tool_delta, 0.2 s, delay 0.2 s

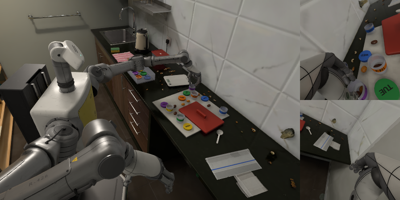R 12 539 297, 0 100 0, 100 0 0, 104, tips 9 -10 133, 25 112 135, 6 113 135, -11 113 131. L 363 783 1228, 1 100 0, -94 1 34, 25, tips 15 -30 134, 26 -70 136, 7 -71 136, -11 -45 64. Base. Camera 855, 2 61 79, 100 -4 0

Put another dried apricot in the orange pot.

R500500500500500500500i500500500 L508488488500500494502t500501500i500498500m500499499r500502506 B500500500
